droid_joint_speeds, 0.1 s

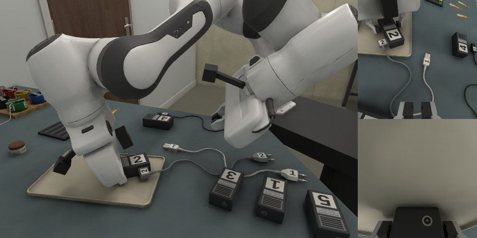R joints 19 65 -17 51 23 83 17, 772 -204 24, -30 8 -95, -24 -97 0, 58. L joints 44 29 4 106 104 6 86, 575 -107 123, 39 -61 -69, -67 -70 24, 9. Camera 889 221 341, -49 -75 -43, -83 55 -2

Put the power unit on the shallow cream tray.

[-0.01, 0.02, 0.00, -0.06, 0.00, 0.03, 0.01, 0.28, 0.00, 0.00, 0.00, 0.00, 0.00, 0.00, 0.00, 0.88]
